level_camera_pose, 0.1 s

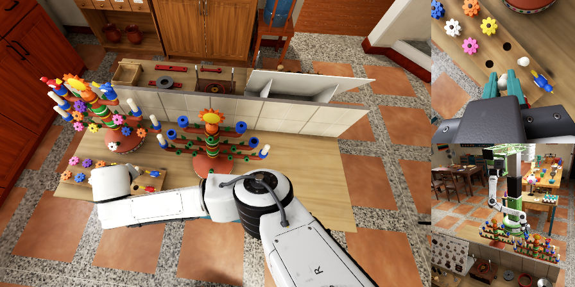R -307 616 174, -30 91 28, 68 0 73, 17. Base. Head 20 63. Camera 720, 0 89 45, 100 0 0
R423654294470591528568500573017 B500500500 E500500

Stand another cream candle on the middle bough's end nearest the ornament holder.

R423642299478594527577500563012
